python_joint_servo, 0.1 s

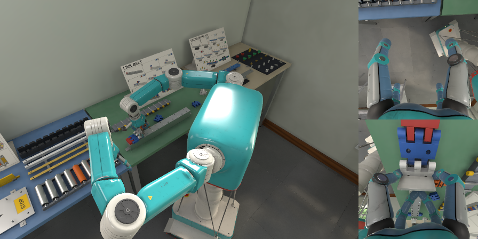R joints 95 9 -82 61 97 -98 139, 447 12 87, -12 -24 -96, 38 -91 18, 39, tips 0 -46 123, 41 0 123, 0 6 114, -5 0 114. L joints 91 92 -70 118 -68 95 -27, 368 363 251, 0 0 -100, 27 -96 0, 126, tips 0 73 123, 73 0 123, 0 -73 123, -73 0 123. Torso joints 444. Base. Camera -35 682 951, 26 -67 -70, -92 -39 2
right.servo_j([1.653, 0.149, -1.427, 1.064, 1.688, -1.708, 2.419])
right.gripper.move(0.039)
right.move_thumb(0.000, -0.046, 0.123)
right.move_index(0.041, 0.000, 0.123)
right.move_middle(0.000, 0.006, 0.114)
right.move_ring(-0.005, 0.000, 0.114)
left.servo_j([1.597, 1.614, -1.220, 2.063, -1.189, 1.664, -0.468])
left.gripper.move(0.126)
left.move_thumb(0.000, 0.073, 0.123)
left.move_index(0.073, 0.000, 0.123)
left.move_middle(0.000, -0.073, 0.123)
left.move_ring(-0.073, 0.000, 0.123)
torso.move(0.444)
base.move(0.000, 0.000, 0.000)

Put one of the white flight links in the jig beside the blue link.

right.servo_j([1.642, 0.150, -1.428, 1.069, 1.681, -1.694, 2.419])
right.gripper.move(0.024)
right.move_thumb(0.000, -0.016, 0.115)
right.move_index(0.002, 0.000, 0.107)
right.move_middle(0.000, -0.004, 0.107)
right.move_ring(0.004, 0.000, 0.107)
base.move(0.000, 0.000, -0.001)
